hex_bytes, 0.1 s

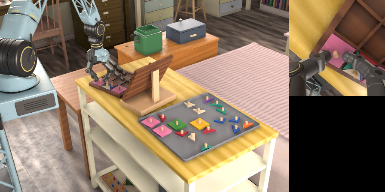R -268 939 1788, 0 100 0, 99 0 -13, 20, tips 0 -23 176, 30 126 156, 0 20 178, -30 126 156. Base. Camera 983, -2 51 86, 100 4 0

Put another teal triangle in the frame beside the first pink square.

7FF8037F0800800800DEF800800800800800800800800800800800800800800800
